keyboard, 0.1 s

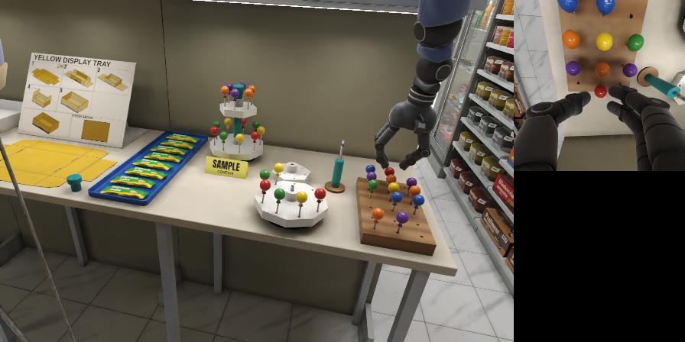R 400 386 836, -5 99 15, -97 -8 23, 28, tips 0 -26 176, 15 24 178, -15 25 178. Base. Camera 464, 2 46 89, 100 -5 0

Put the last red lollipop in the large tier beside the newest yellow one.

> f5
